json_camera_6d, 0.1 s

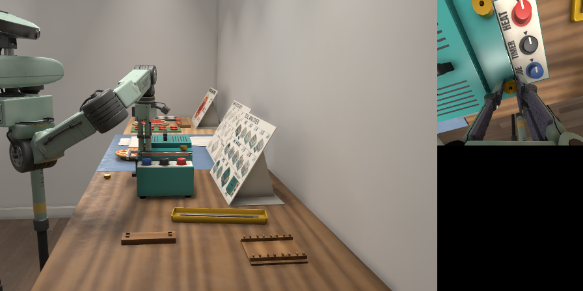R -256 -3 1498, -2 98 20, -17 19 -97, 24. Base. Camera 473, 2 -98 -20
{"arm": {"position": [-0.256, -0.003, 1.498], "rotation": [0.985, 0.051, -0.166, -0.173, 0.191, -0.966], "gripper": 0.024}, "base": [0.000, 0.000, 0.000]}

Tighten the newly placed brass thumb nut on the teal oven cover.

{"arm": {"position": [-0.256, -0.003, 1.498], "rotation": [0.984, 0.052, -0.170, -0.177, 0.190, -0.966], "gripper": 0.014}, "base": [0.000, 0.000, 0.000]}
